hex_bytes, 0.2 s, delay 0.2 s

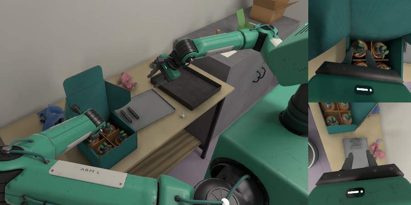R 24 611 810, -57 81 13, -55 -50 67, 42. L -245 775 633, -26 86 44, 79 -7 61, 39. Base. Camera 906, 3 68 74, 100 -4 0

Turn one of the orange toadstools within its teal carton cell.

8238348098527E49C7A787FF7FC801800800800A4F800800800
